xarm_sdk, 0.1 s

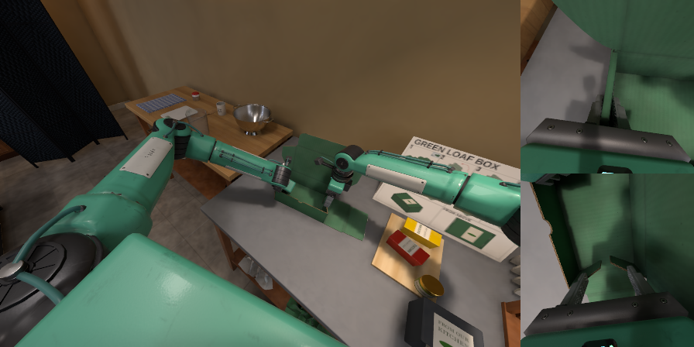R 636 -50 80, 2 2 -100, 99 -12 1, 74. L 667 158 22, 55 6 -83, -14 -98 -16, 19. Base. Head 24 45. Camera 122 33 649, 65 29 -71, 41 -91 0
right.set_servo_cartesian([636.0, -50.2, 79.8, 179.3, -1.2, 83.3])
right.set_gripper_position(576)
left.set_servo_cartesian([666.6, 157.9, 21.7, -169.2, -31.9, -13.9])
left.set_gripper_position(145)
base.move(0.0, 0.0, 0.0)
head.move(24.0, 45.0)

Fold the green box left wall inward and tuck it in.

right.set_servo_cartesian([631.1, -65.4, 81.9, 180.2, -0.6, 83.3])
right.set_gripper_position(582)
left.set_servo_cartesian([671.4, 161.2, 2.4, -168.2, -33.5, -14.4])
left.set_gripper_position(134)
base.move(0.0, -0.1, 0.0)
